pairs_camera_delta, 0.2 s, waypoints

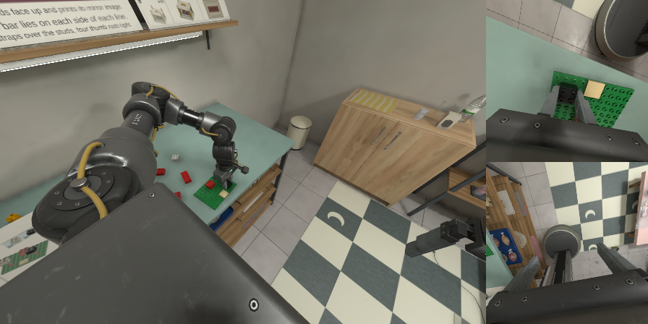R 326 171 239, -1 67 74, 77 48 -43, 110. L -71 97 745, -1 67 74, -56 61 -56, 30. Base. Head 40 47. Camera 641, 1 -68 -74

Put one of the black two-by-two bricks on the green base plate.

R: position x=+0 y=-1 z=+1 rotation rx=-0.1 ry=+0.0 rz=+0.0 | L: position x=-1 y=+3 z=+4 rotation rx=-0.1 ry=-0.2 rz=+0.1 grip=-30 | base forward=+0 left=+0 turn_left=+0.0
